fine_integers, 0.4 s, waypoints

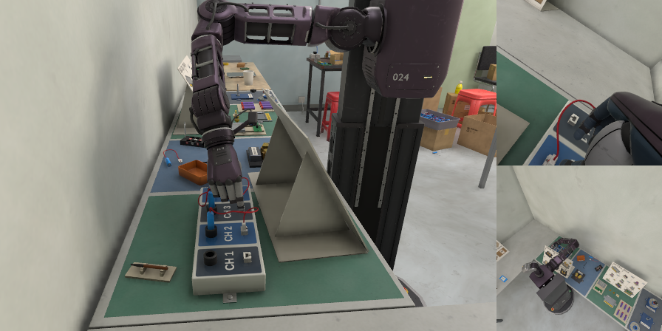R 384 -396 113, -9 20 -98, 98 16 -6, 14, tips 12 20 104, 13 58 105, 5 36 62, -8 34 55, -18 33 49. Base. Camera 977 -340 460, -91 -6 -41, -6 100 0
38381,-39648,11280,-19076,-22380,-1354,1437,1248,2034,10416,1277,5826,10533,513,3635,6185,-830,3391,5499,-1818,3325,4948,0,0,0

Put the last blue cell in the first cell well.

37564,-37755,16953,-19459,-22013,-1681,1538,1277,1978,10427,1261,5781,10529,478,3667,6204,-832,3342,5531,-1826,3321,4930,-1,5,1
